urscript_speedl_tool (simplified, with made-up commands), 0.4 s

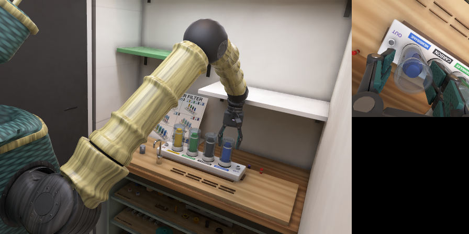R 282 496 1142, 0 100 1, -97 0 24, 63. Base. Camera 1479, 3 33 94, 100 -9 0

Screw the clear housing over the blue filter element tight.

speedl(in_tool([-0.001, 0.001, 0.003, -0.01, -0.01, -1.34]), a=5)
rq_move(111)
set_base([0.000, 0.000, 0.000])
